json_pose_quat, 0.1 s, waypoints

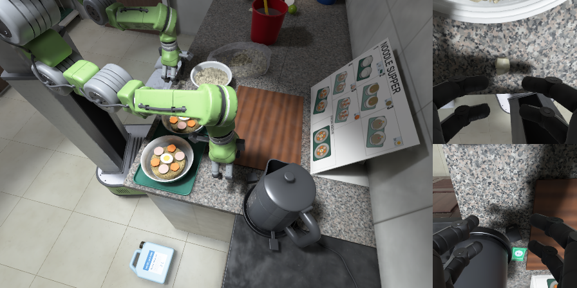R 534 -424 914, 16 -5 -99, 28 96 0, 59, tips 18 -38 147, 18 37 147, -18 37 147, -18 -37 147. L 340 40 828, 0 0 -100, -33 -94 0, 33, tips 18 25 130, 18 -25 130, -18 -24 131, -18 25 131. Base. Camera 481 -696 1488, 3 51 -86, 100 -4 1
{"right": {"position": [0.534, -0.424, 0.914], "rotation": [0.085, 0.139, 0.987, -0.012], "gripper": 0.059, "thumb": [0.018, -0.038, 0.147], "index": [0.018, 0.037, 0.147], "middle": [-0.018, 0.037, 0.147], "ring": [-0.018, -0.037, 0.147]}, "left": {"position": [0.340, 0.040, 0.828], "rotation": [0.001, 0.986, -0.169, 0.001], "gripper": 0.033, "thumb": [0.018, 0.025, 0.130], "index": [0.018, -0.025, 0.130], "middle": [-0.018, -0.024, 0.131], "ring": [-0.018, 0.025, 0.131]}, "base": [0.000, 0.000, 0.000]}

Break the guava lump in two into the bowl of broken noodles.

{"right": {"rotation": [0.084, 0.138, 0.987, -0.013], "gripper": 0.060, "index": [0.018, 0.038, 0.147], "middle": [-0.018, 0.038, 0.147], "ring": [-0.018, -0.038, 0.147]}, "left": {"position": [0.340, 0.041, 0.818], "rotation": [0.002, 0.986, -0.166, 0.002], "gripper": 0.034, "ring": [-0.018, 0.025, 0.130]}, "base": [0.000, 0.000, 0.001]}
